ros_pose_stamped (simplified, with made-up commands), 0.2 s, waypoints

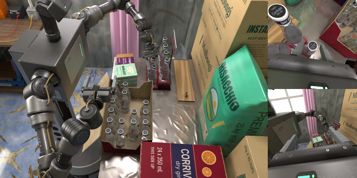R 328 -159 552, -11 99 -7, 99 12 11, 110. L 522 313 202, 36 -53 -76, -83 -56 0, 54. Base. Camera 585 -768 1279, -11 62 -78, 98 20 1
right_pose: {position: {x: 0.3276, y: -0.1588, z: 0.5521}, orientation: {x: -0.458, y: -0.570, z: -0.482, w: 0.483}}
right_gripper: {position: 0.1100}
left_pose: {position: {x: 0.5216, y: 0.3130, z: 0.2023}, orientation: {x: 0.831, y: -0.438, z: 0.303, w: 0.162}}
left_gripper: {position: 0.0535}
base: {forward: 0.0000, left: 0.0000, turn_left: 0.000}

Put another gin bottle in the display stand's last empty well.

right_pose: {position: {x: 0.3277, y: -0.1587, z: 0.5521}, orientation: {x: -0.458, y: -0.570, z: -0.482, w: 0.483}}
left_pose: {position: {x: 0.5199, y: 0.3147, z: 0.2061}, orientation: {x: 0.831, y: -0.438, z: 0.303, w: 0.162}}
